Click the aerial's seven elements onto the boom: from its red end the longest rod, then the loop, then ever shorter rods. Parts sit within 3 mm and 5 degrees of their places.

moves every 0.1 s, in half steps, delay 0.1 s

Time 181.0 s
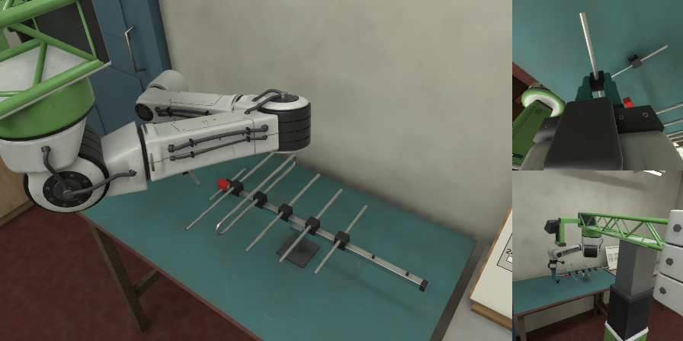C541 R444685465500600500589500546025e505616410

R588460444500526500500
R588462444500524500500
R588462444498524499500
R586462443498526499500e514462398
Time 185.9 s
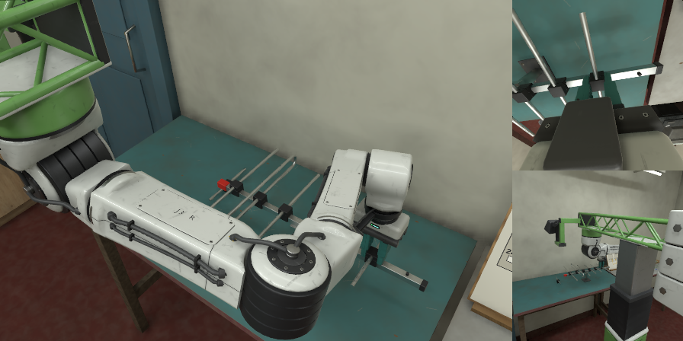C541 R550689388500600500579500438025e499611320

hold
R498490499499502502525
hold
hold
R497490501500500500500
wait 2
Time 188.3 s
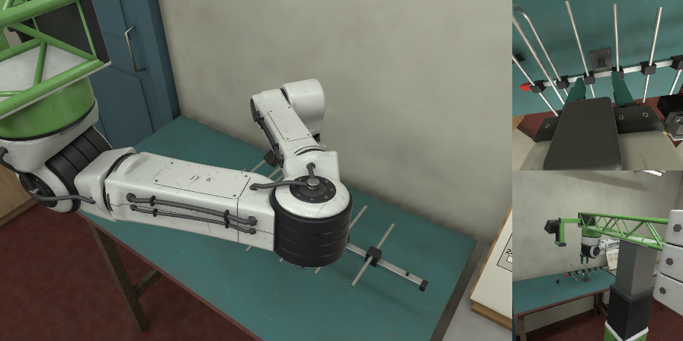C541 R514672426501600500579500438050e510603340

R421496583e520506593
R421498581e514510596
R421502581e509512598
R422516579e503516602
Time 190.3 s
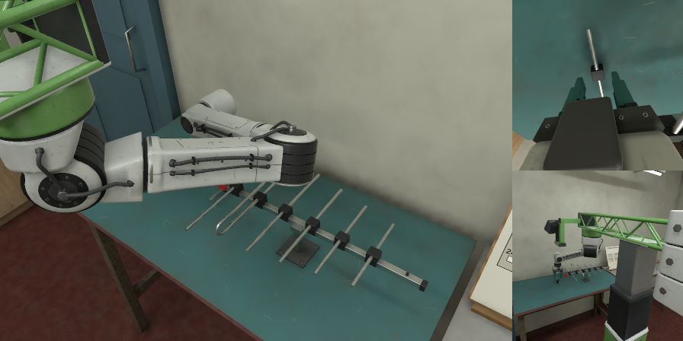C541 R468706474500600500579500438050e506628400

R500532500
R500518500
hold
hold
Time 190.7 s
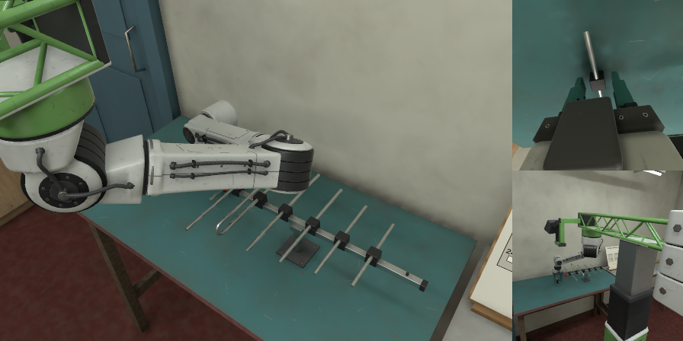C541 R468713474500600500579500438050e505633400

R500500500500500500460
R500500500500500500460
R498498499500500500460
R498498499
R500500500500500500460
R500500500500500500463
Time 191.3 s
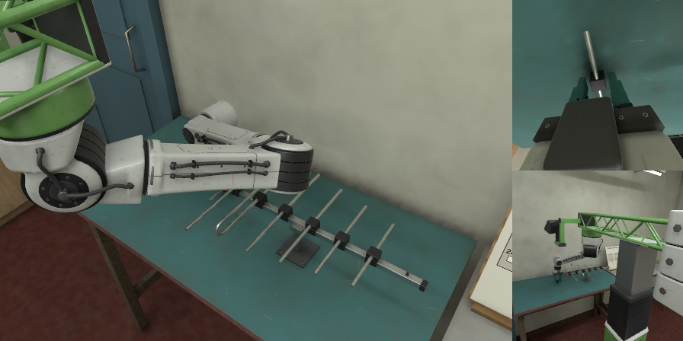C541 R468713474500600500579500438037e505633400

hold
hold
hold
hold
R501470498e507478498
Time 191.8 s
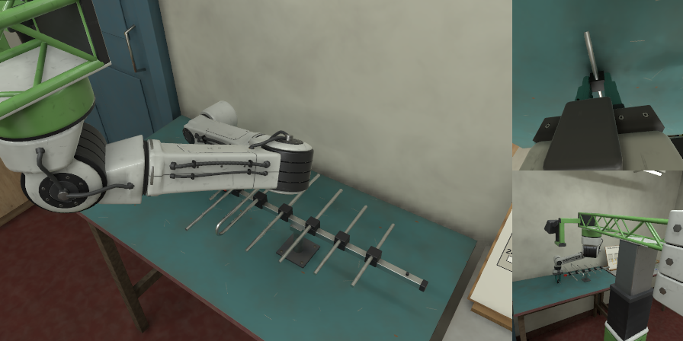C541 R468713474500600500579500438025e505633400

R503438497e514460497
R509410493e520448488
R514398486e522438481
R524392477
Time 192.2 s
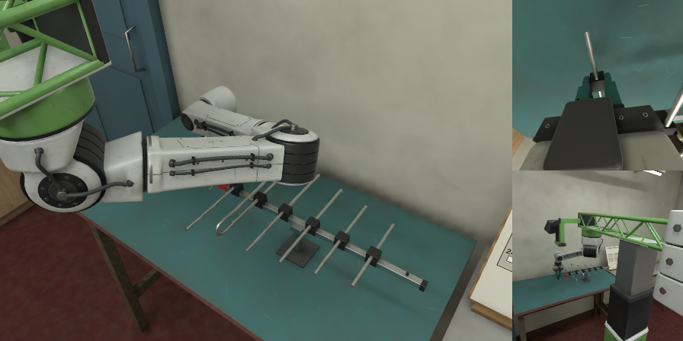C541 R469699473500600501579500438025e507626398

R533398465
R549414450
R562430438e521450418
R570442431e517456406
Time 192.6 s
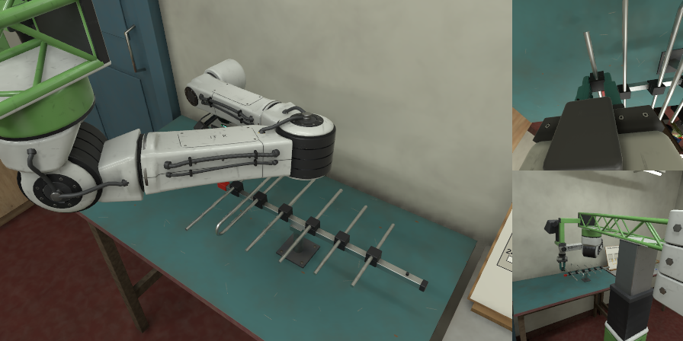C541 R477679464500600500579500438025e512613389

R573450428e510460407
R574460426e505466405
R577470423e499472403
R580484422
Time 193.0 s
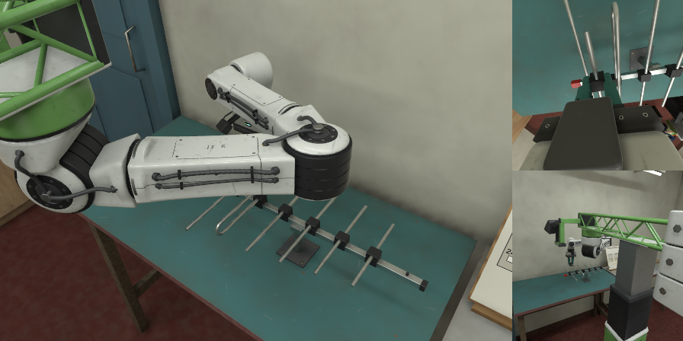C541 R493669449500600500579500438025e515604368

R580496420
R580506420
R580508420e481498417
R579510419e478496423
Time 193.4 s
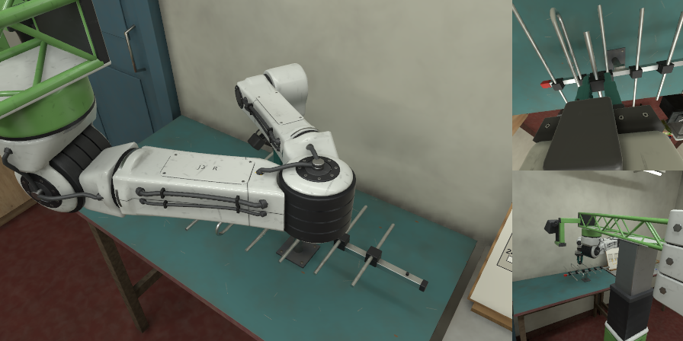C541 R510669432500600500579500438025e512603348

R580510420e477498431
R580512420e477500437
R580512420
R580510420
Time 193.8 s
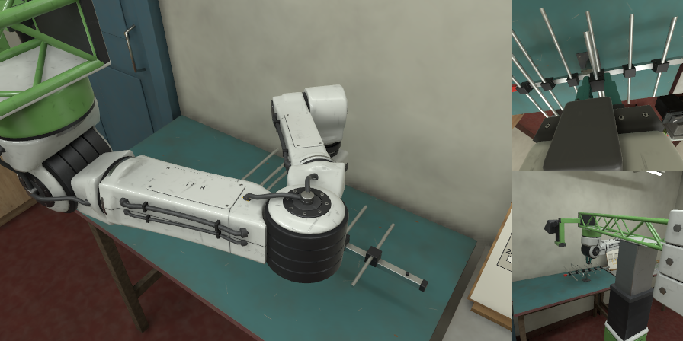C541 R527671414500600500579500438025e507603333

R580510420
R580510420e483498468
R579512419
R580510420
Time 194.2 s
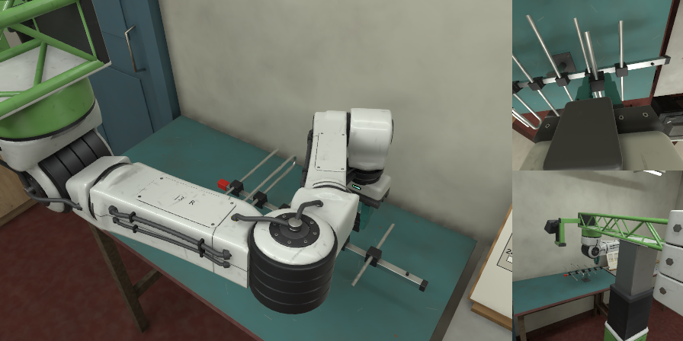C541 R544674397500600500579500438025e502604324

R578512421
R571512429e498504495
R561514438e497504497
R544520457e501510503
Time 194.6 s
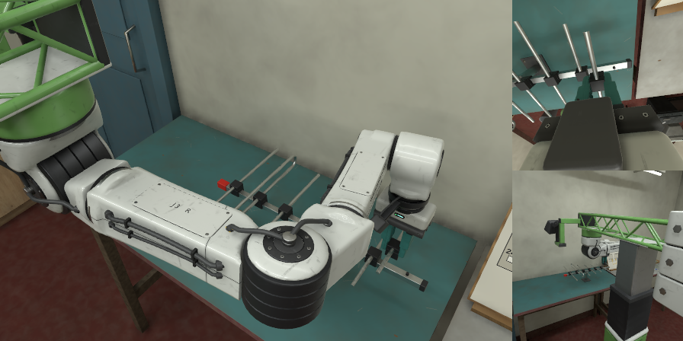C541 R560677381500600500579500438025e500606320

R527526474
R510522491
hold
hold
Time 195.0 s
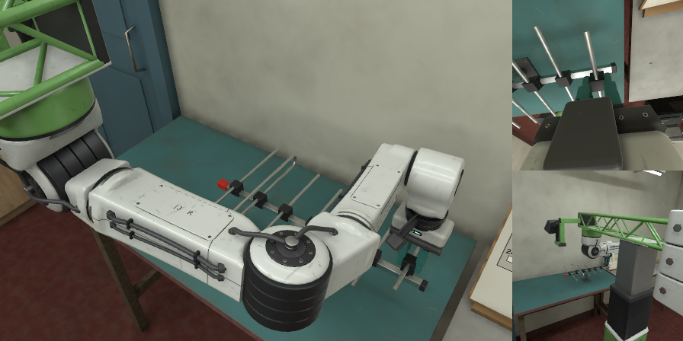C541 R565681376500600500579500438025e500608321

hold
R500514500
R502528501
R501530503
